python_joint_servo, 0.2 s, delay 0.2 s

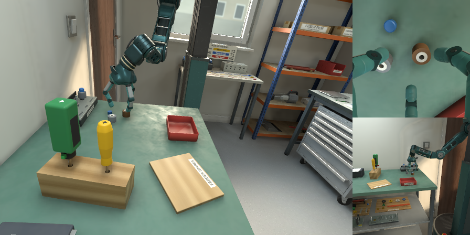R joints -78 38 71 -38 -94 -114, 254 494 60, 0 0 -100, -100 -8 0, 70, tips 0 -44 152, 38 22 152, -37 21 152. Torso joints 690. Base. Camera 150 1226 393, -14 -88 -45, -99 9 13
arm.servo_j([-1.362, 0.669, 1.231, -0.666, -1.639, -1.998])
arm.gripper.move(0.070)
arm.move_thumb(0.000, -0.044, 0.152)
arm.move_index(0.038, 0.022, 0.152)
arm.move_middle(-0.037, 0.021, 0.152)
torso.move(0.690)
base.move(0.000, 0.000, 0.000)

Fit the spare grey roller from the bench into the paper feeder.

arm.servo_j([-1.309, 0.799, 0.991, -0.602, -1.422, -2.110])
arm.gripper.move(0.076)
arm.move_thumb(0.000, -0.046, 0.152)
arm.move_index(0.040, 0.023, 0.152)
arm.move_middle(-0.040, 0.024, 0.153)
